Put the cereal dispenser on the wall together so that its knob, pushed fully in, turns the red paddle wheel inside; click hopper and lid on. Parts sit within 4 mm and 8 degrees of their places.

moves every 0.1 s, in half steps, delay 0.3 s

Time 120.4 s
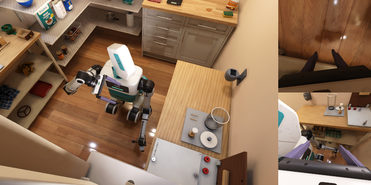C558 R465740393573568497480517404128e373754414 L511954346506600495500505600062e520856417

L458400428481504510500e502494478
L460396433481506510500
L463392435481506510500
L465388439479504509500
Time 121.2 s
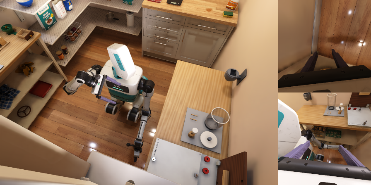C558 R465740393573568497479517404128e373754414 L492909314488594468503533594062e518854408

L481376461475502505500e498488475
L484374463475500505500e493486474
L487372468475500505500e492486472
L492370472473500504500e490484471
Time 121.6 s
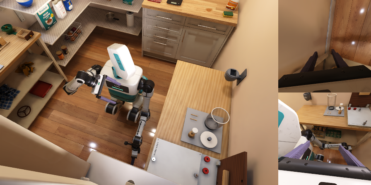C558 R464740394573568497480517404128e373754414 L486882303483586452504549587062e516851403

L497370479475498502500e490482471
L500370484473496504500e490480471
L505370488473492504500e492480470
L509368492473492504500e490476468
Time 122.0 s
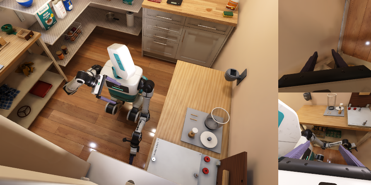C558 R464740393573568497479517404128e373754414 L483854296480575436503565576062e514848397

L515366497473492504500e490474468
L519368503472490505500e490472468
L522370508472486505500e491472467
L528372513474486507500e491468467
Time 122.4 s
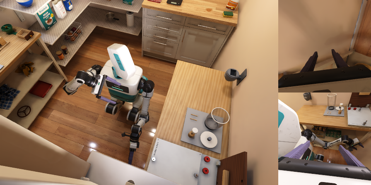C558 R464740393573568497480517404128e373754414 L484824294482560422497579561062e512843390

L534372518472484508500e491466467
L540374523473482511500e491464467
L545378530474482512500e491460467
L551382535474480512500e494456466
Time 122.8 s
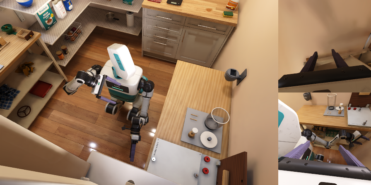C558 R464740393573568497479517404128e373754414 L489795296488541410489590543062e510836383

L558386540476478514500e494454466
L562390544476476516500e494450466
L570396551476474519500e496446468
L574404554478474520500e499444467
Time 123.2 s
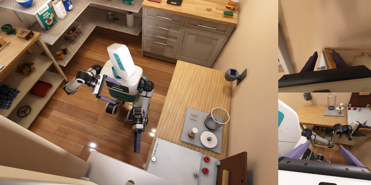C558 R465740394573568497480517404128e373754414 L501765303500519402475595519062e508825373

L582412558478474523500e489440473
L588418563479472525500e453436484
L593428567481470529500e419428497
L597438571483468533500e412420505
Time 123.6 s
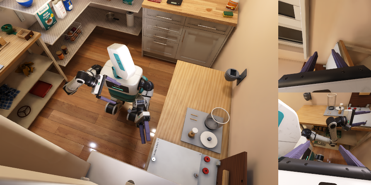C558 R465740393573568497479517404128e373754414 L514745313515505401461592499062e507815368

L604452572486468535500e419412510
L607466571488468539500e455410504
L613482568491468545500e490406497
L618494562495470550500e501396498
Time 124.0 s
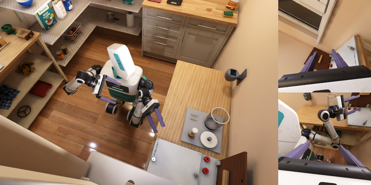C558 R464740393573568497480517404128e373754414 L535728328536497407444579476062e493799366

L612512550499474554500e505392507
L605528533502478557500e515398510
L593544510507486558500e520404514
L577554489508496559500e528408516
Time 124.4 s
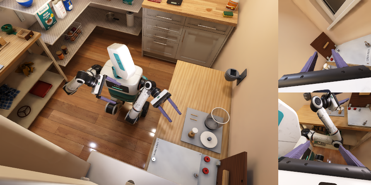C558 R465740393573568497479517404128e373754413 L560724343555507417428555457062e488777366

L553554471508504553500e525418521
L532550462505508544500e524438518
L514534465504508529500
L506522477502506517500
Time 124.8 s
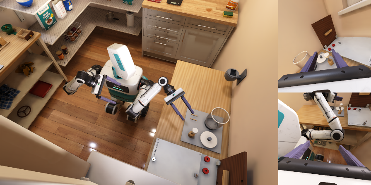C558 R464740394573568497480517404128e373754414 L580732346553535423415522451062e492755369

L500512487501504508500
L499504492
L501502496
L501502498500500500500
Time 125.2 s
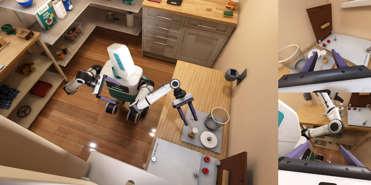C558 R465740393573568497479517404128e373754414 L585741340539549422410501457062e497745371

L500500500
hold
hold
hold
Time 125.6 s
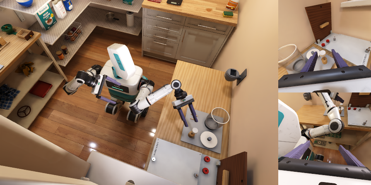C558 R465740393573568497479517404128e373754414 L585741338537550422410500457062e498745371

L515516492500498500500
L530532483
L532542474500498500500
L527544471
L520540473
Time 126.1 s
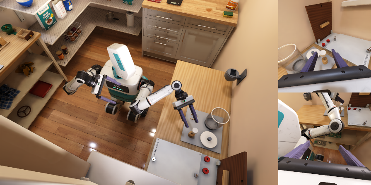C558 R464740394573568497479517404128e373754414 L587744337538550422410500457062e498746371

L514532477
L506516487
L502504494
hold
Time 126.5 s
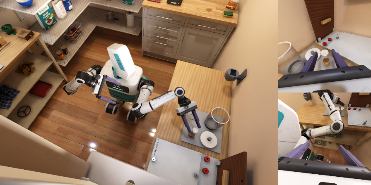C558 R465740393573568497479517404128e373754414 L592752331538550422410500456062e501751367

L500500500499500502460
L500500500499500502460
L500500500500500500460
hold
hold
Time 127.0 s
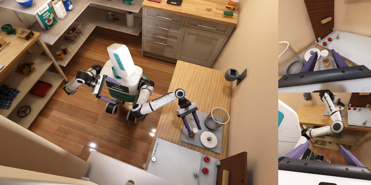C558 R464740393573568497479517404128e373754414 L593754330538550422410499456062e501752367

L499500502500500500460
L499500502500500500490
L500500500500500500490
L500500500500500500490
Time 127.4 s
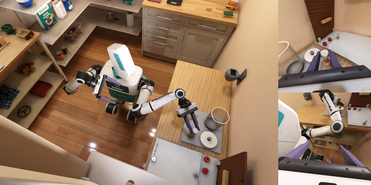C558 R465740393573568497479517404128e373754414 L593754330538550422410500456036e501752367

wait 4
L500482500
L500466500
L500456500
L500454500
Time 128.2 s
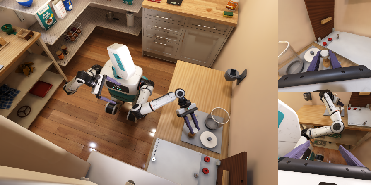C558 R465740393573568497479517404128e373754414 L593752330538550422410500456036e501752367

L500460500
L500470500
L500486500
hold
